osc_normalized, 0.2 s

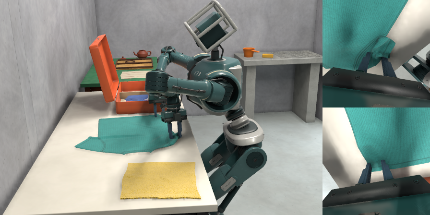R 294 -208 14, 1 -1 -100, 100 7 1, 29. L 235 112 17, -3 13 -99, -95 -31 -1, 34. Base. Camera 370 1760 688, -4 -95 -31, -100 5 -3

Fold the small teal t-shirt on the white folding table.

[0.012, -0.001, -0.003, 0.000, 0.000, 0.000, 0.57, 0.013, 0.001, 0.000, -0.005, 0.001, -0.003, 0.52, 0.000, 0.000, 0.000]
